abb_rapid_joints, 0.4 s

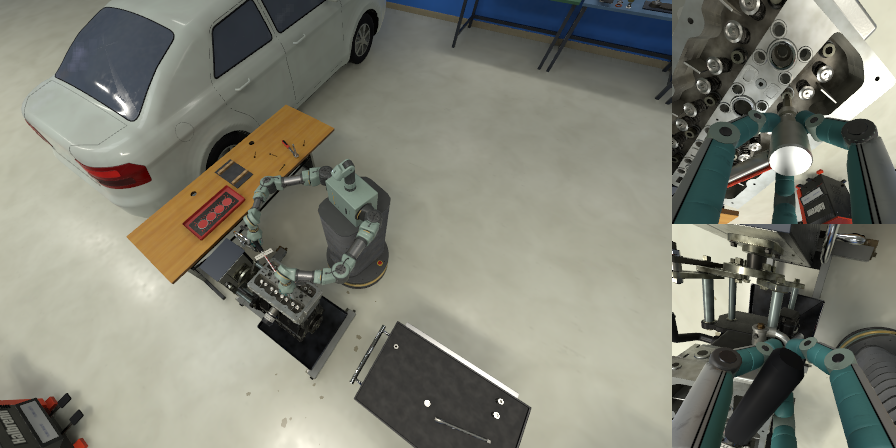R joints 90 35 -83 82 112 -104 -99, 636 -220 955, 26 2 -97, -97 5 -26, 5, tips 0 -10 147, 9 5 147, -9 5 147. L joints 96 25 -86 68 120 -112 -15, 650 191 981, 17 5 -98, 6 100 6, 15, tips 0 21 146, 12 -5 145, -12 -6 145. Torso joints 320. Base. Camera 616 779 2515, -25 -43 -87, -78 62 -9
T_ROB_R: MoveAbsJ [90.4,35.3,-82.5,81.7,111.8,-104.1,-98.8], vmax, fine, tool0;
T_ROB_R: g_MoveTo 4.8;
T_ROB_R: Set_thumb [0.0,-10.2,146.7];
T_ROB_R: Set_index [8.9,5.4,146.8];
T_ROB_R: Set_middle [-9.1,5.3,146.7];
T_ROB_L: MoveAbsJ [95.7,25.4,-86.4,68.3,120.2,-112.0,-14.7], vmax, fine, tool0;
T_ROB_L: g_MoveTo 15.2;
T_ROB_L: Set_thumb [0.0,20.8,145.7];
T_ROB_L: Set_index [11.8,-4.9,145.4];
T_ROB_L: Set_middle [-12.0,-5.7,145.3];
Set_torso [320.0];
Set_base [0.0,0.0,0.0];

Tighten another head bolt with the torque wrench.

T_ROB_R: MoveAbsJ [90.1,35.3,-82.4,81.7,111.4,-103.8,-98.7], vmax, fine, tool0;
T_ROB_R: g_MoveTo 1.1;
T_ROB_R: Set_thumb [0.0,-7.7,145.6];
T_ROB_R: Set_index [9.0,5.3,146.2];
T_ROB_R: Set_middle [-7.2,1.4,145.7];
T_ROB_L: MoveAbsJ [95.3,25.3,-86.4,68.0,119.6,-111.8,-15.0], vmax, fine, tool0;
T_ROB_L: g_MoveTo 25.8;
T_ROB_L: Set_thumb [1.0,-14.1,122.7];
T_ROB_L: Set_index [-18.3,22.2,114.2];
T_ROB_L: Set_middle [15.1,14.2,122.3];
Set_base [-0.1,0.0,0.0];
